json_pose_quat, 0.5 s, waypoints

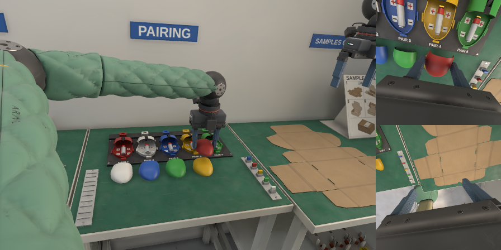R 644 -438 332, 0 0 -100, 0 -100 0, 110. L 775 -56 76, 0 0 -100, -6 -100 0, 60. Base. Camera 123 217 494, 85 -27 -45, -26 -96 8
{"right": {"position": [0.644, -0.438, 0.332], "rotation": [0.001, -1.000, 0.000, 0.001], "gripper": 0.110}, "left": {"position": [0.775, -0.056, 0.076], "rotation": [0.002, 1.000, -0.031, -0.001], "gripper": 0.060}, "base": [0.000, 0.000, 0.000]}

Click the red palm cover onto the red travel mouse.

{"right": {"rotation": [0.000, -1.000, 0.000, 0.001]}, "left": {"position": [0.841, 0.129, 0.075], "rotation": [0.000, 1.000, -0.016, -0.003], "gripper": 0.054}}
